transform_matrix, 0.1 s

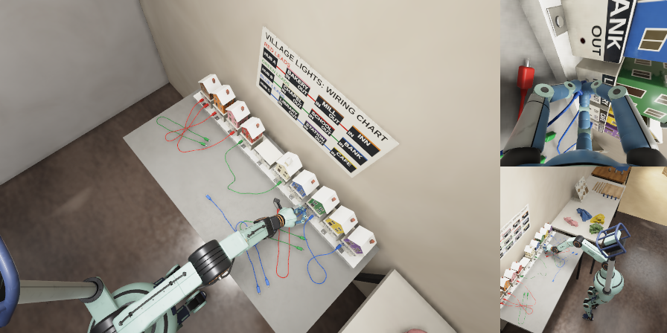R 771 -126 60, 84 -26 -48, 27 -58 77, 4, tips 0 -12 145, 4 3 142, -11 8 145. Base. Camera 388 -84 1247, 27 23 -93, 74 -67 5
matrix: 0.474 0.267 0.839 0.771 0.776 -0.577 -0.255 -0.126 0.416 0.772 -0.480 0.060; gripper: 0.004; thumb: 0.000 -0.012 0.145; index: 0.004 0.003 0.142; middle: -0.011 0.008 0.145
base: 0.000 0.000 0.000

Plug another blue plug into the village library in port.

matrix: 0.474 0.267 0.839 0.773 0.776 -0.577 -0.255 -0.126 0.416 0.772 -0.480 0.059; thumb: -0.002 0.008 0.133; index: -0.004 -0.002 0.136; middle: 0.010 -0.014 0.126
